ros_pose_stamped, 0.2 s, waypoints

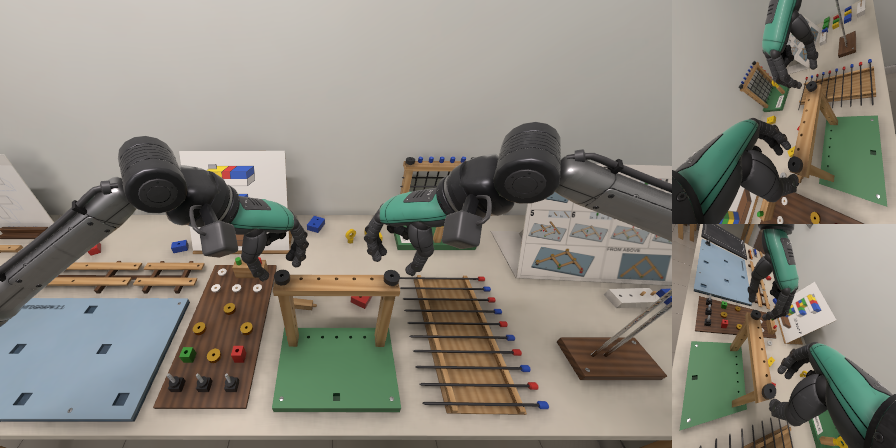R 421 -90 1034, 2 0 -100, 62 78 1, 38, tips 15 20 124, 23 73 125, 6 73 126, -10 40 66, -22 39 59. L 421 90 1021, 1 1 -100, -64 77 0, 37, tips 15 -21 124, 24 -73 125, 6 -73 125, -10 -40 66, -21 -39 60. Base. Head 0 35. Camera 122 1 1355, 77 0 -64, 0 -100 0
right_pose: {position: {x: 0.4208, y: -0.0903, z: 1.0337}, orientation: {x: 0.329, y: 0.944, z: 0.000, w: 0.008}}
right_gripper: {position: 0.0385}
right_thumb: {thumb_x: 0.0145, thumb_y: 0.0199, thumb_z: 0.1244}
right_index: {index_x: 0.0234, index_y: 0.0734, index_z: 0.1251}
right_middle: {middle_x: 0.0065, middle_y: 0.0734, middle_z: 0.1255}
right_ring: {ring_x: -0.0101, ring_y: 0.0401, ring_z: 0.0658}
right_little: {little_x: -0.0217, little_y: 0.0394, little_z: 0.0594}
left_pose: {position: {x: 0.4212, y: 0.0903, z: 1.0206}, orientation: {x: -0.339, y: 0.941, z: 0.002, w: 0.005}}
left_gripper: {position: 0.0374}
left_thumb: {thumb_x: 0.0150, thumb_y: -0.0208, thumb_z: 0.1242}
left_index: {index_x: 0.0242, index_y: -0.0733, index_z: 0.1254}
left_middle: {middle_x: 0.0061, middle_y: -0.0730, middle_z: 0.1250}
left_ring: {ring_x: -0.0100, ring_y: -0.0404, ring_z: 0.0660}
left_little: {little_x: -0.0214, little_y: -0.0393, little_z: 0.0595}
base: {forward: 0.0000, left: 0.0000, turn_left: 0.000}
head: {pan: 0.000, tilt: 0.618}

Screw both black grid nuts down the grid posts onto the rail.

right_pose: {position: {x: 0.4208, y: -0.0903, z: 1.0233}, orientation: {x: 0.337, y: 0.941, z: -0.001, w: 0.004}}
right_gripper: {position: 0.0380}
right_thumb: {thumb_x: 0.0146, thumb_y: 0.0199, thumb_z: 0.1244}
right_index: {index_x: 0.0234, index_y: 0.0735, index_z: 0.1251}
right_middle: {middle_x: 0.0065, middle_y: 0.0733, middle_z: 0.1256}
right_ring: {ring_x: -0.0101, ring_y: 0.0402, ring_z: 0.0655}
right_little: {little_x: -0.0215, little_y: 0.0388, little_z: 0.0597}
left_pose: {position: {x: 0.4212, y: 0.0903, z: 1.0190}, orientation: {x: -0.339, y: 0.941, z: 0.002, w: 0.004}}
left_gripper: {position: 0.0379}
left_thumb: {thumb_x: 0.0152, thumb_y: -0.0198, thumb_z: 0.1241}
left_middle: {middle_x: 0.0061, middle_y: -0.0732, middle_z: 0.1250}
left_little: {little_x: -0.0206, little_y: -0.0386, little_z: 0.0591}
base: {forward: -0.0001, left: -0.0001, turn_left: 0.000}
